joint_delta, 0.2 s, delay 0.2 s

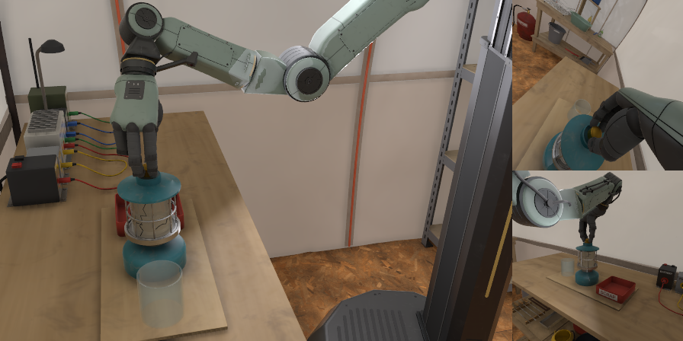R joints -17 41 74 36 -102 -64, 649 298 239, 0 0 -100, -5 100 0, 18, tips 18 36 148, 31 73 149, 8 75 149, -13 52 67. Torso joints 655. Base. Camera 406 1183 698, 4 -89 -46, -100 -6 2

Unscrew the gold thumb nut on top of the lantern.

R498569368527442315501t499499500i500501499m500501500r500500500 B500500500
